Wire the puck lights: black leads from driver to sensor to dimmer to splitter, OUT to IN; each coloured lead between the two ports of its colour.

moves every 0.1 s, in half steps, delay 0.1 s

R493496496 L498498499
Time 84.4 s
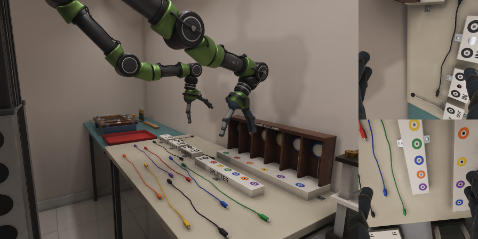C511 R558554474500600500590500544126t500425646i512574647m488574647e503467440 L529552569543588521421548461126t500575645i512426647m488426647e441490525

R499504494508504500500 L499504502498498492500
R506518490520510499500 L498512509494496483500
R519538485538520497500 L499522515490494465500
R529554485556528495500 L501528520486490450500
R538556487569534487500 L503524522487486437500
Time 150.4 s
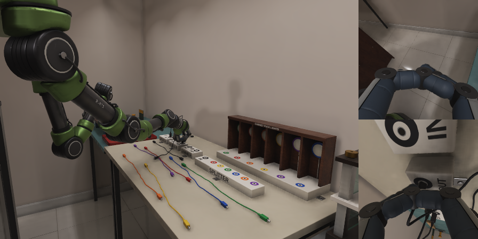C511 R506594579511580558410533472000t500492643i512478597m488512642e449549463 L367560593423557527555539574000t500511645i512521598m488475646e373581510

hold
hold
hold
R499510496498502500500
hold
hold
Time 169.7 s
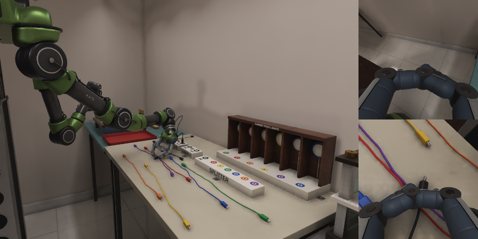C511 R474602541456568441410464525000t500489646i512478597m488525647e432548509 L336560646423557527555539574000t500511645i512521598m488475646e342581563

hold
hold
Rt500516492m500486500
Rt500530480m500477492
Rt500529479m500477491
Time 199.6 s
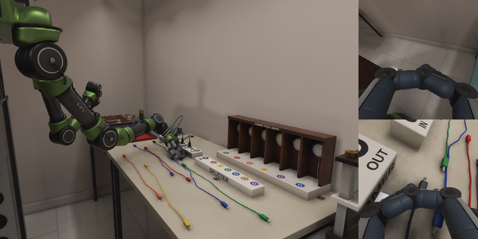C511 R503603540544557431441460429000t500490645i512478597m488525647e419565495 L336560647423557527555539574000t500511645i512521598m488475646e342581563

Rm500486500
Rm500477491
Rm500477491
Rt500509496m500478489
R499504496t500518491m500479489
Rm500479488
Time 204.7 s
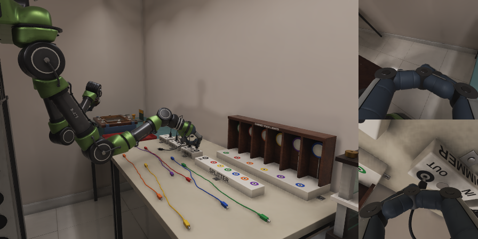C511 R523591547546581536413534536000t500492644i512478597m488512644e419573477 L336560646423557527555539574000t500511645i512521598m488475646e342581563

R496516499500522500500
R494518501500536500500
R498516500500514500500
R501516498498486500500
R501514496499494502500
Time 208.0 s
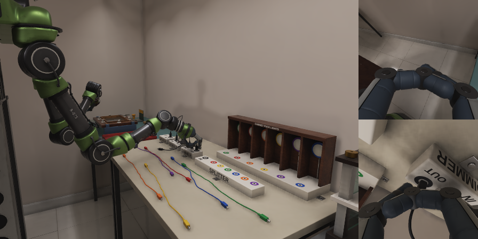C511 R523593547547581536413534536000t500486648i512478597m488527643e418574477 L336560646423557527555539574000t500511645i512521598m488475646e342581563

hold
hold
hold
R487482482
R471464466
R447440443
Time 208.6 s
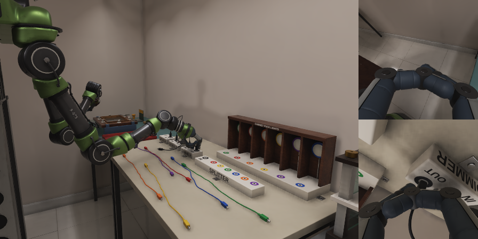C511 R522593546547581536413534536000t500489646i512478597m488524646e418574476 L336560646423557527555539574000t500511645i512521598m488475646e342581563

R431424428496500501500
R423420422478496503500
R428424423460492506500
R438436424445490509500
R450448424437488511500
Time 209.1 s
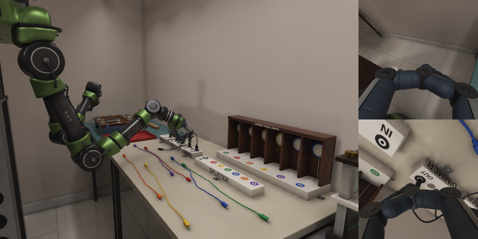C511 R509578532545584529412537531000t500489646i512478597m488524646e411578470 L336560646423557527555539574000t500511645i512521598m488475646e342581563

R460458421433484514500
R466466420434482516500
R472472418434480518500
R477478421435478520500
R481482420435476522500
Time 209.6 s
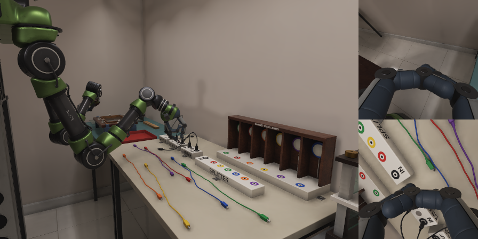C511 R500570515536593492407536502000t500489646i512478597m488524646e413576473 L336560646423557527555539574000t500511645i512521598m488475646e342581563

R481484422438474523500
R483486422440472523500
R483486422440470525500
R482486418443468526500
R482486418445466526500
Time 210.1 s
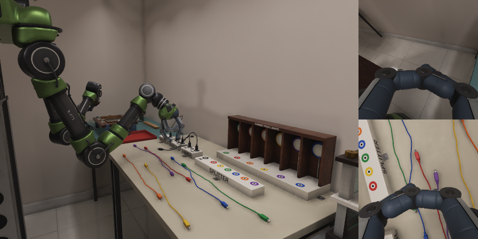C511 R496567498526586456405515472000t500489646i512478597m488524646e415576473 L336560646423557527555539574000t500511645i512521598m488475646e342581563

R479486415445464526500
R479486413447462527500
R477486407449462527500
R478484400453462526500
R476484401462468522500
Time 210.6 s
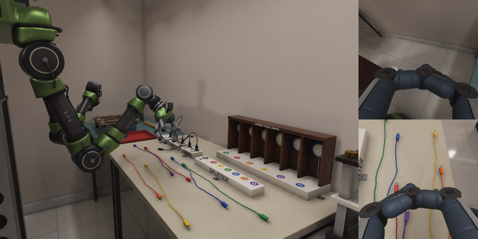C511 R492563479527568432417481448000t500489646i512478597m488524646e411578468 L336560646423557527555539574000t500511645i512521598m488475646e342581563

R477484405471474517500
R481486420
R486488435
R491492461497498503500
R495496481
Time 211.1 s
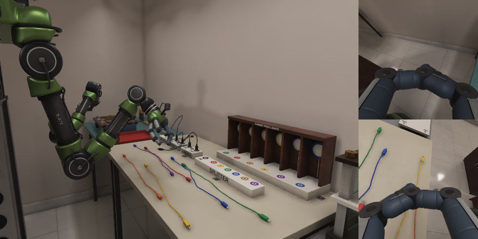C511 R488560460532557425430461441000t500489646i512478597m488524646e405581460 L336560646423557527555539574000t500511645i512521598m488475646e342581563

hold
hold
hold
B500497500
B500489500
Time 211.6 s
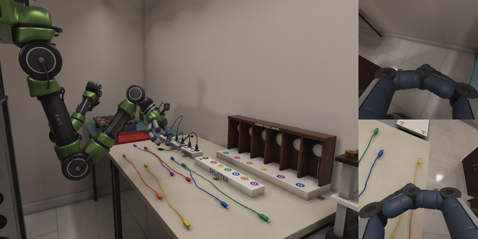C511 R488560458532557424430460441000t500489646i512478597m488524646e404581459 L336560646423557527555539574000t500511645i512521598m488475646e342581563

B500478500
R502502491 B500466500
R503502489502500500500 B500455500
B500447500
B499441500
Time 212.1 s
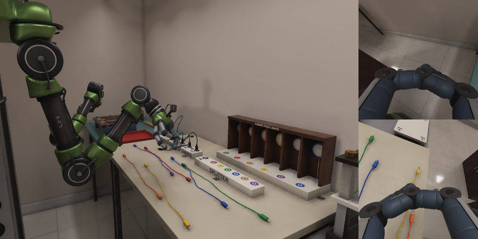C511 R496560443532557424430460441000t500489646i512478597m488524646e411581447 L344560632423557527555539574000t500511645i512521598m488475646e349581550

B499438500
B500436500
B500437500
B500439500
B500444500
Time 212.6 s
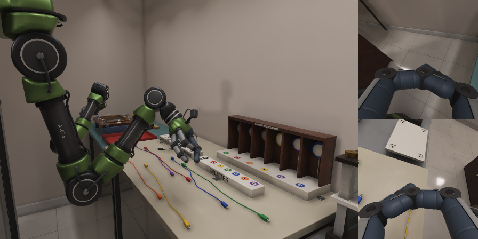C511 R513560413532557424430460441000t500489646i512478597m488524646e428581417 L361560601423557528555539574000t500511645i512521598m488475646e365581521

B500451500
B500461500
B500471500
B500482500
hold
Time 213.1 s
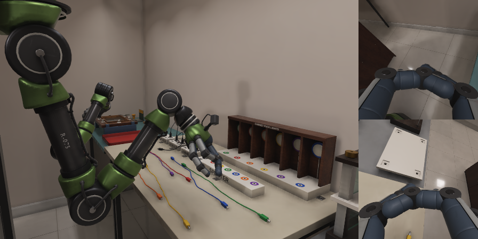C511 R525560393532557424430461441000t500489646i512478597m488524646e440581396 L372559581423557528555539574000t500511645i512521598m488475646e377581499

hold
L500502502 B500500500
L522502499
L555502491
L596506489499500496500
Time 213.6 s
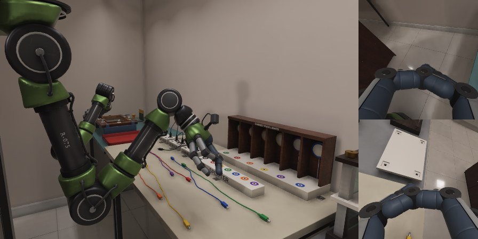C511 R524559394532557424430460441000t500489646i512478597m488524646e441581394 L374560582423557527555539574000t500511645i512521598m488475646e379581498

L625512490498500492500
L644514492496498491500
L650516490495498489500
L651514488495498489500
L651514486495498487500
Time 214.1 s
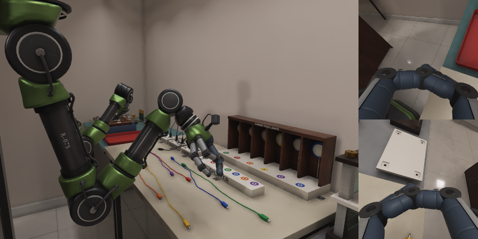C511 R525560393532557424430460441000t500489646i512478597m488524646e441581394 L402563580426562526557538573000t500511645i512521598m488475646e389578503

L651514488495498487500
L651514488495498487500
L654514489495498487500
L653514487495498489500
L651514488495498489500
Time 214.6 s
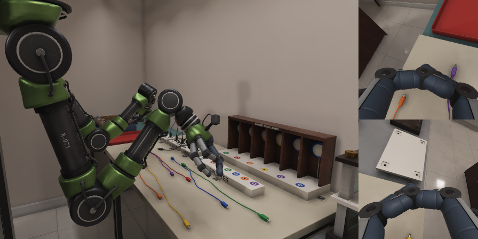C511 R525560393532557424430460441000t500489646i512478597m488524646e441581394 L435567577431569522558536573000t500511645i512521598m488475646e405572509

L651516488495498489500
L651518488
L649522488498500490500
L642542492498500492500
L626564494498500492500
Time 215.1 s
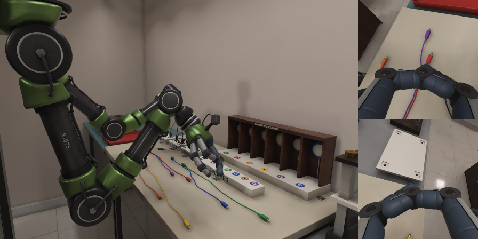C511 R525560393532557424430460441000t500489646i512478597m488524646e441581394 L468571575434573519559535573000t500511645i512521598m488475646e424560512

L590584497499500494500
L551594500
L519586504
L501570506
L495542503
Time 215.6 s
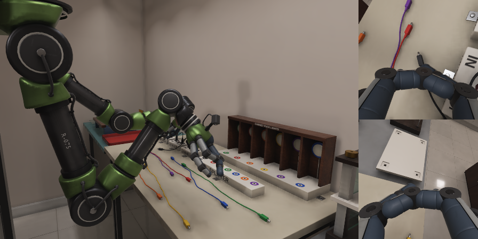C511 R525560393532557424430460441000t500489646i512478597m488524646e441581394 L484588575436575518560534573000t500511645i512521598m488475646e433551513

L494520501
hold
L498500499500500498500
hold
hold
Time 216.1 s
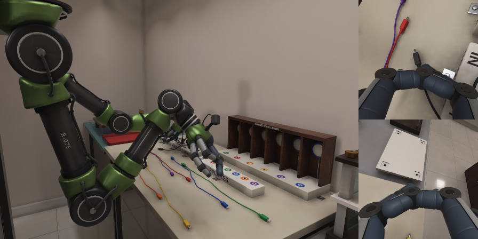C511 R525560393532557424430460441000t500489646i512478597m488524646e441581394 L483592575437575518560533572000t500511645i512521598m488475646e432552513

L490506502
L481514505
L469526508502498500500
L463534507
L465540507
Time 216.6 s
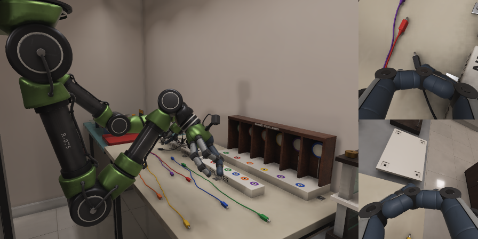C511 R525560393532557424430460441000t500489646i512478597m488524646e441581394 L480595576437575518560533573000t500511645i512521598m488475646e430554513

L471540507
L483534504
L490526502
hold
L496506499
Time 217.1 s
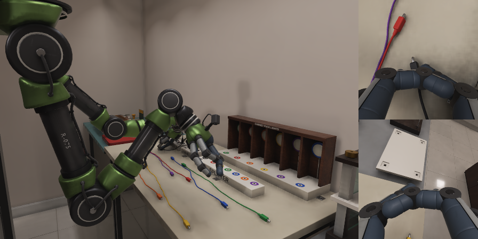C511 R525560393532557424430460441000t500489646i512478597m488524646e441581394 L476603578437575518560533573000t500510645i512521598m488475646e425558512

Lt500502502
Lt500504503
Lt500506504
Lt500508504
Lt500504501m500514500
Lt500502500m500523492
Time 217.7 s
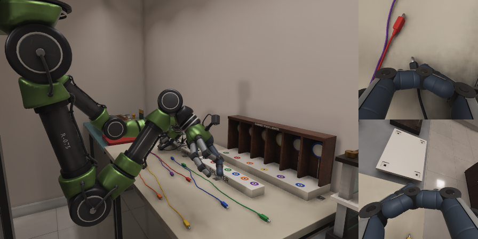C511 R525560393532557424430461441000t500489646i512478597m488524646e441581394 L476602578437576518560532573000t500509646i512521598m488475646e425558512

Lm500523491
Lt500491496m500522489
Lt500475485m500521489
Lm500521488
Lt500477486m500522488
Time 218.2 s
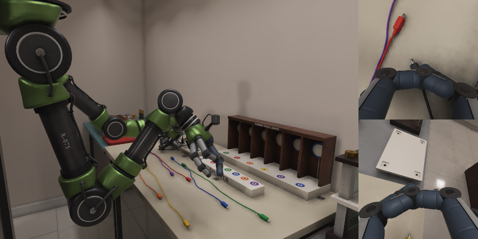C511 R525560393532557424430460441000t500489646i512478597m488524646e441581394 L476603578437575518560532573000t500509644i512521598m488488644e425558512

Lm500525487
Lt500483490m500527486
hold
hold
L505476495
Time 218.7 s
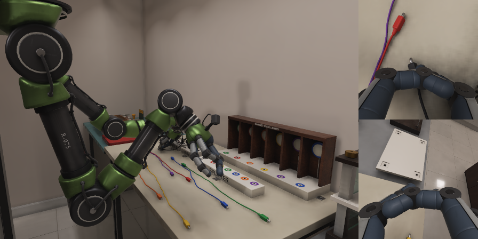C511 R525560393532557424430460441000t500489646i512478597m488524646e441581394 L476603578437575518560533573000t500504642i512521598m488485644e425559512

L511450487501498498500
L524418473507494486500
L532402455512488472500
L538404437517484459500
L539420423519480450500
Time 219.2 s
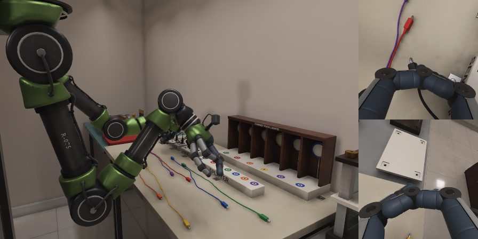C511 R525560393532557424430460441000t500489646i512478597m488524646e441581394 L480590573444581519559523577000t500504642i512521598m488485644e426559510

L537440415520478446500
L534456409517480442500
L533470408514482439500
L531480408512482437500
L529484408507484435500
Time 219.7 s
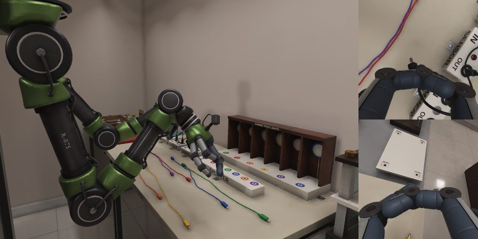C511 R525560393532557424430460441000t500489646i512478597m488524646e441581394 L489580554478594524550489586000t500504642i512521598m488485644e421566500

L528488411505486435500
L530488412500490434500
L533490414498490435500
L537492415496492433500
L543494415492496434500
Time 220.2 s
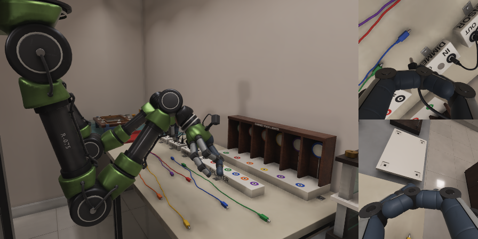C511 R525560393532557424430460441000t500489646i512478597m488524646e441581394 L497577536522594527531467589000t500504642i512521598m488485644e408574490

L555496421490498434500
L569498428486500435500
L586508448485502438500
L597522468484504442500
L596538489487504456500
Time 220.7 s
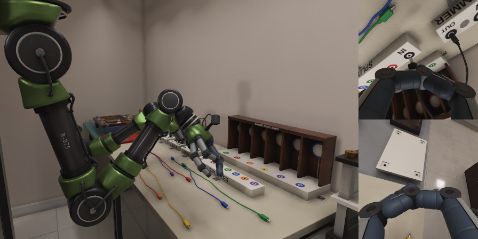C511 R525560393532557424430460441000t500489646i512478597m488524646e441581394 L513577521562575520513464592000t500504642i512521598m488485644e398579484

L585550502491502473500
L564550511
L545544514
L523528511500500498500
hold
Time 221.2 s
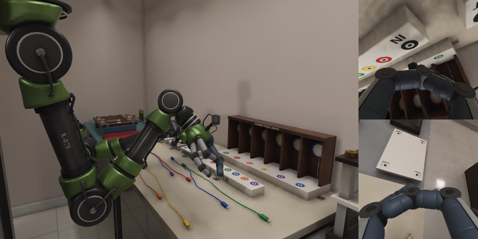C511 R525560393532557424430460441000t500489646i512478597m488524646e441581394 L529587521574566516509467594000t500504642i512521598m488485644e402577485

hold
L498500500
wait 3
L498498500
L497498503
hold
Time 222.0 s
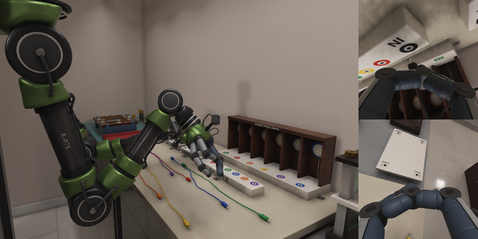C511 R525560393532557424430460441000t500489646i512478597m488524646e441581394 L529588522574565516509467594000t500504642i512521598m488485644e403577485

hold
hold
hold
L500504500501500498500
L500510498503500495500
L500516498503500495500
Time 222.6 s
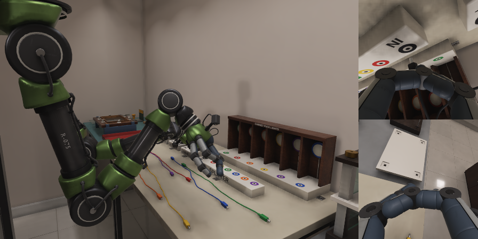C511 R525560393532557424430460441000t500489646i512478597m488524646e441581394 L529588522574565516508467594000t500504642i512521598m488485644e403577485

L500518498503500495500
L500516500
L500516500
L498516500
L498516499500496498500
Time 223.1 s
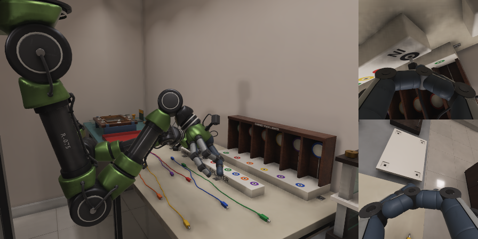C511 R525560393532557424430460441000t500489646i512478597m488524646e441581394 L530592522576563517508465593000t500504642i512521598m488485644e402577485

L497516495500478500500
L498518492500464500500
L500518498500484500500
L501518504500520502500
L500516510499550502500
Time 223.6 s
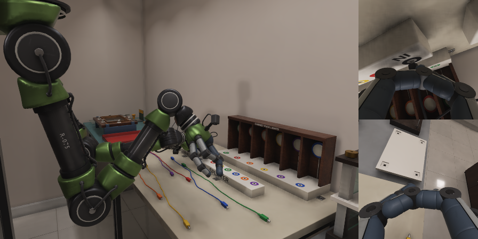C511 R525560393532557424430461441000t500489646i512478597m488524646e441581394 L530594522574562526497465594000t500504642i512521598m488485644e404577483

L501516512500556502500
L499508506500524500500
L498508499500486500500
L499508494500472500500
hold
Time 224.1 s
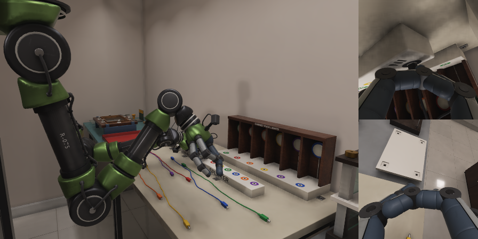C511 R525560393532557424430460441000t500489646i512478597m488524646e441581394 L530595522577562512513465593000t500504642i512521598m488485644e400578486

hold
hold
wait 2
L500512500
L500516500
hold
